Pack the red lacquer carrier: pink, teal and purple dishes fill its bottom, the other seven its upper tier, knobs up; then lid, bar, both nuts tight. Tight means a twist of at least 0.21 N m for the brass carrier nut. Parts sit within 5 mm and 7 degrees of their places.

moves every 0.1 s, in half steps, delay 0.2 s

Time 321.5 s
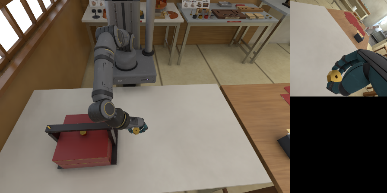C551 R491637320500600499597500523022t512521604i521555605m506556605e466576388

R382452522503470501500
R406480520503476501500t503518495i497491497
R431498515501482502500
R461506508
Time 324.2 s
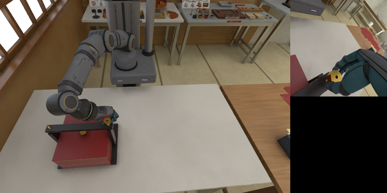C551 R467632325495600501590504544022t513521604i520555605m505556605e459580387

R500512500t500517495i499491498
R500512500t500513497i500493499m501496499
R500514500
Rt500512497i499493498m500495498
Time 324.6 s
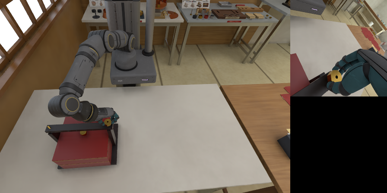C551 R467634325495600501590504544022t513521604i520555606m505556605e459581387

hold
Rt500513497
Rt501514497
R500500500t501515496i499493498m500494499
Rt501516496i499492498
Rm500494498
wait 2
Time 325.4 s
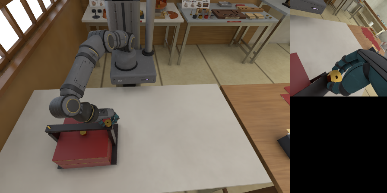C551 R467635325496600501590504544022t512521605i521554606m505556605e459581387

hold
R499500498500546500500
R499500498500592500500t502517495m500494498
R499498498500630500500t502518495i498492497m500493498
R499500498500642500500
R499500498500646500500
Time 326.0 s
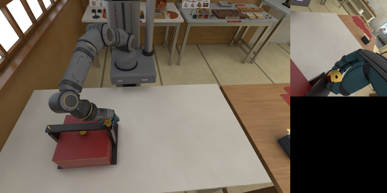C551 R467635325496600502599504516022t512521605i521554606m505556605e458576391

R499500498500648500500
R497500499500648500500
R498500501500646500500
R496500502498634501500
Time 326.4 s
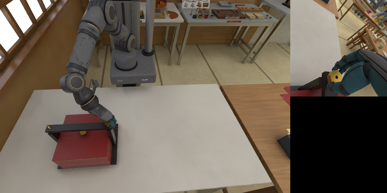C551 R468635325498600505578504438022t512521605i520554605m505556605e460559405

R496500502498622501500
R498500501498612501500
R498500501498608501500
R500500500498606501500
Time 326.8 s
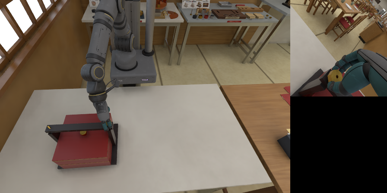C551 R467635325502600505506505400022t512522604i521555605m505558605e473551417

R500502500500612500500
R500500500501624502500t503515496i498490498m500490497e616532478
R498500501500636504500
R498498501501644506500
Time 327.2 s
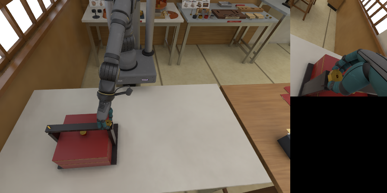C551 R467635325507600503445506417022t512523604i521556605m505558605e487552416

R500498500501646506500
R501500502500648504500
R501500502502648504500
R503502501501646502500
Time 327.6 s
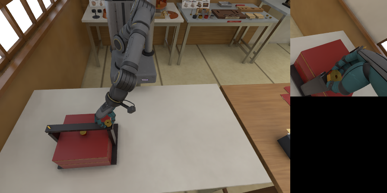C551 R467635325506600498401505484022t514521605i521555606m506556605e503564407

R503502501503620501500
R504502503503576501500
hold
hold
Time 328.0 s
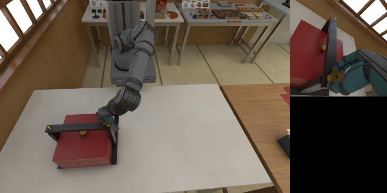C551 R467635325502600495415504552022t513521605i520555606m506556605e502578393

hold
Rt500517495m499492497
R500498500500500500500
hold
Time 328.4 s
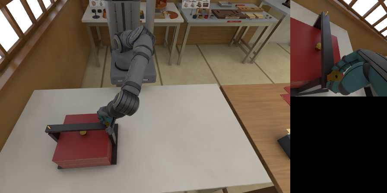C551 R467635325501600495417504556022t514521605i521555606m506556605e501579392

hold
hold
R500498500500500500500
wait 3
Rt500516495m500493497
R501500502505498502500t500508498i499496499m500496499
R501500502511496503500t500499500i500501500m500499500
R503500501511494503500m500501500
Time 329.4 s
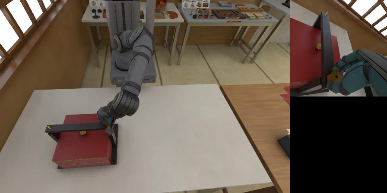C551 R467635325501600495418504557022t513522605i520555606m505556605e501580391

R501500502505486502500t500499500i500501500m500502500
R500500500503450501500t500498500i500502500m500502500
R500498500500408500500t500497500i500503500m500503500
R500498500500376500500t499494500i499509499m500506500
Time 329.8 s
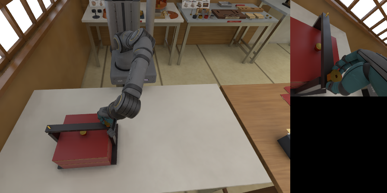C551 R467635325500600500415500552026t514519605i521557606m505558605e502579392

R500498500500360500500t499496500i499507499m500505500
R500500500501354502500i500504500
R501500502500352500500
R501502502500352500500i500499500
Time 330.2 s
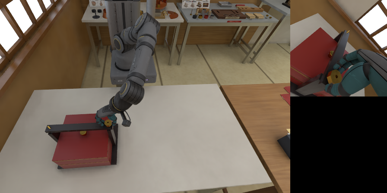C551 R467635324501600500401501488037t513515605i520565605m505564606e504564407

R501502502499354498500
R501500502497368499500
R500494500496386500500
R499492498496400500500
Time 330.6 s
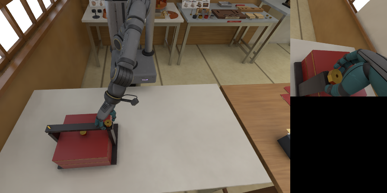C551 R467636325501600502442503419037t513514605i520564605m505564606e488552416

R496492497496406502500
R496492497496406500500
R498492496497402499500
R500492496496390497500
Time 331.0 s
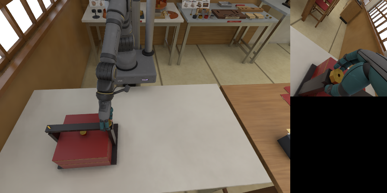C551 R467636325499600502496502400037t513514605i520564605m505564606e473550418

R500494496498374496500
R500494496497360495500
R498496496497354495500
R497498499500352496500
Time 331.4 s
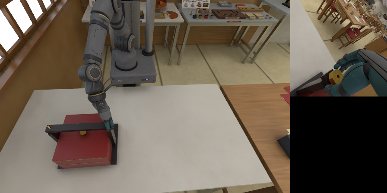C551 R468636325498600501557502418037t513514605i520564605m505564606e462555412

R494498501501354497500
R494500501501354497500
R495500503502358499500
R495502503502392499500
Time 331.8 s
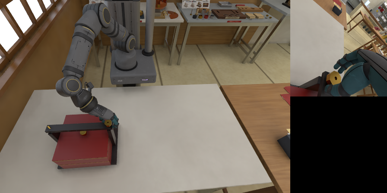C551 R468635325499600500599501487037t513514605i520564605m505564606e454569397

R496502502502436499500
hold
hold
hold
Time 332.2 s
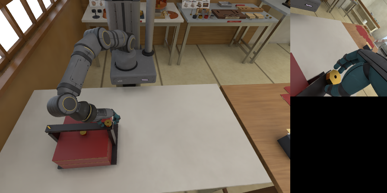C551 R467635325500600500591500542037t513514605i520564605m505564606e455582388

hold
R498498501501502502500t500505500i500495500m500495500
hold
R500498500500504500500t500506500i500495500m500494500
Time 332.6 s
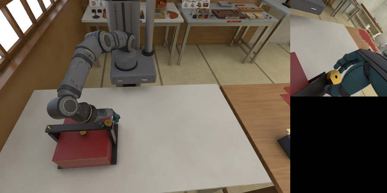C551 R467635325500600500590500544035t513515605i520563605m505563606e456582387

R500500500500504500500t500505500i500495500m500494500
R500500500500506500500t500500499i500495500m500494500
R500500500500514500500i500495500m500494500
R500500500500552500500t500503499i500499499m500499499
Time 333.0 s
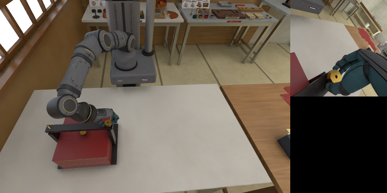C551 R467635325500600500591500542025t513519605i520556606m505556606e455581388

R499498498500594500500t500510498i500498499m500497498
R498498501500626500500t501516497i499495498m500495497
R500498500499640498500t502519496i499492498m500492497e516390596
R500498500499644498500
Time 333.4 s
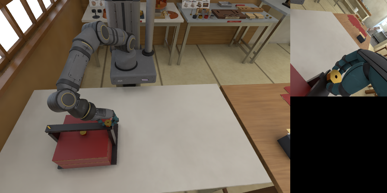C551 R467635325500600500600500501023t513520604i520555605m505555605e453571396

R500498500500646500500
R498498501500646500500
R498498501500642500500
R498500501498628501500
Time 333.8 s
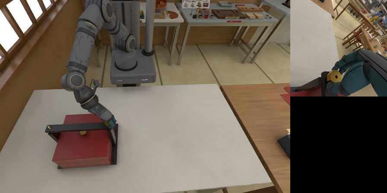C551 R467635325500600501569501427022t512521605i521554605m505555605e460556411

R498500501498612501500
R500500500498600501500
R502500499497594499500t503515496i498492498m500490496
R502500499498594501500
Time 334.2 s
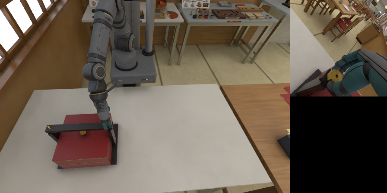C551 R467636325500600501514501401021t513522604i521555605m505556606e469551417

R502500499498594501500
R502500499501606502500
R500498500500622504500
R500498500501636506500
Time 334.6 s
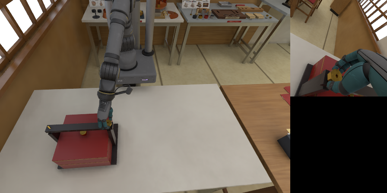C551 R467636325502600501454502411021t513522604i521556605m506556605e485551417

R500498500499644507500
R500498500501646506500
R500500500500646504500
R500500500501644502500
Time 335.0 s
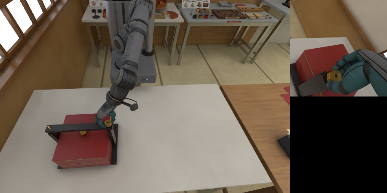C551 R467635325501600500404501471022t514521605i521555605m506555605e502562408

R501500502501642502500
R501500502503606501500
R501500502503562501500
R501500502
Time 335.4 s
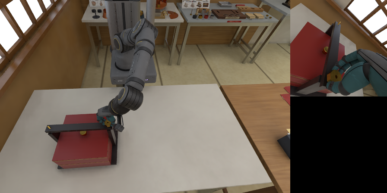C551 R467635325500600499411501547022t513521605i520555605m506555605e501578393

R501500502503508501500
hold
hold
hold
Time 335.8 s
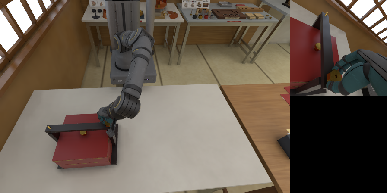C551 R467635325500600500417500556022t514521605i520555605m506555605e500581390

R500500500500498500500t501510498i499495499m499495499
Rt500502500i500499500m500499500
R500500500500496500500t500499500i500501500m500501500
R500500500500488500500t500499500i500501500m500501500
R500500500500450500500t500498500i500502500m500502500
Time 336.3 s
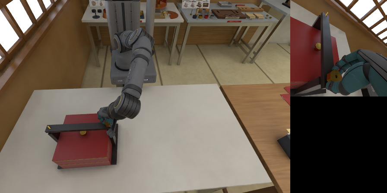C551 R467635325500600500417500555024t514520605i521556606m506556606e500581390

R499498498500408500500t500498500i500502500m500503500
R500498500500374500500t500494499i500507499m500507499
R500498500500360500500t499496500i499506500
R501500502500354500500m500504500
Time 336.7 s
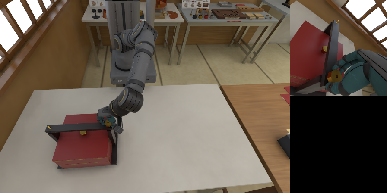C551 R467635324500600500402500518030t514517605i521559605m505560605e504572399

R501500502501352502500t499500500
R503502501500352500500
R503502501500354500500
R501500502497370499500
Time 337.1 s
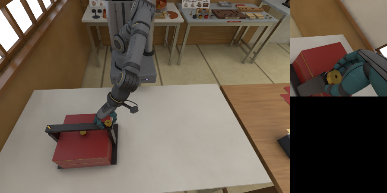C551 R467636325500600501420501440037t513515605i520564606m505564605e497557413

R500494500496386500500
R497492499496400500500
R496492497496404500500
R495492496497406499500
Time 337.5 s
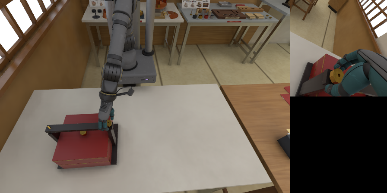C551 R468637325500600502477502403037t513515605i520564606m505564605e480550418

R498492496497402499500
R500492496496390497500
R500494496498374496500
R500494496497360495500
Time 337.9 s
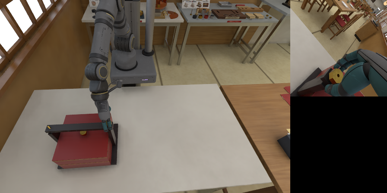C551 R467636325498600502532502405037t513515605i520564606m505564605e467551416

R498496496497354495500
R497496499498352496500
R496498500499354498500
R496500500501354497500
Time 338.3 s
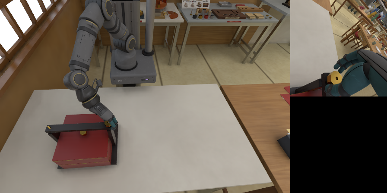C551 R468635325499600500585501448037t513515605i520564606m505564605e457558409

R495502503502358499500
R495502503502392499500
R495502503503436501500
hold
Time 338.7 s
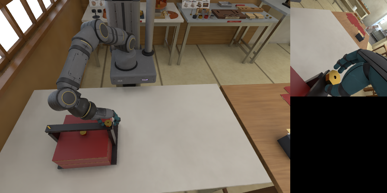C551 R468635325500600499596500527037t513515605i520564606m505564605e453574393

hold
hold
hold
R500498500500502500500t500505500i500495500m500495500
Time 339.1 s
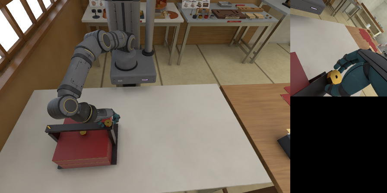C551 R467635325500600500590500544037t513515605i520564606m505564605e455582388

Ri500494500
R500498500500504500500t500505500i500494500m500495500
R500500500500504500500t499500500i500494500m500495500
R500500500500506500500i500494500m500495500
R500500500500514500500i500494500m500495500
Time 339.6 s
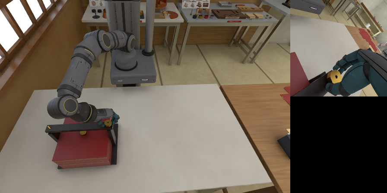C551 R467635325500600500590500543027t513518605i520558606m505559605e455582388

R500498500499552498500i500499500m500495500
R499498498499594498500t501505499i500497499m500499499e485414565
R500498500500626500500t501511498i499494498m500497498
R498498501500640500500t502517496i499491497m500494497
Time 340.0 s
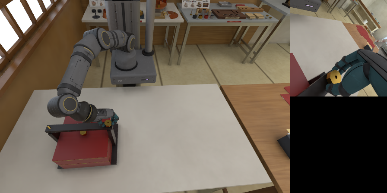C551 R468635325500600500596500528025t512517605i520555606m506554606e453575393

R498498501500646500500t503518496i498490497
R498498501499646498500t503518495m499493497
R496498502499646498500
R496498502500644500500
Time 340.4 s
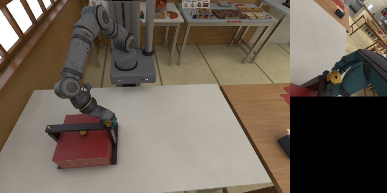C551 R468636325499600500593501462022t511519604i520553605m506554605e455562404

R496500502500630500500t504517496
R496500502498614501500
R499500503498602501500
R501500502498594501500t504515496i498488496m500491497
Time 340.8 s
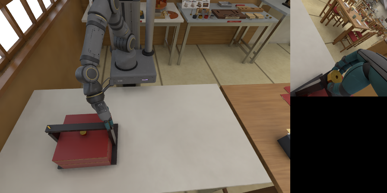C551 R467636325500600501528501404022t511520604i520554606m505555605e468551417

R501500502497592499500
R501500502498592501500
R501500502501604502500
R500498500500620504500
